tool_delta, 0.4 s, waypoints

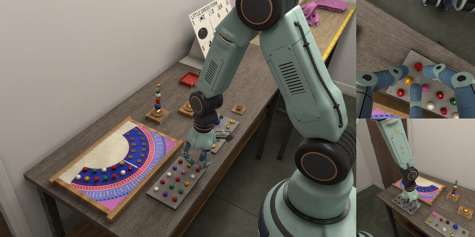R 108 792 766, 0 100 -1, -53 -1 -85, 24, tips 0 -20 146, 17 10 147, -17 10 147. Base. Camera 1646, 3 62 78, 100 -5 0

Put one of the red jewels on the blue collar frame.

R501496508500500500501t500500500i500500500m500500500 B500500500
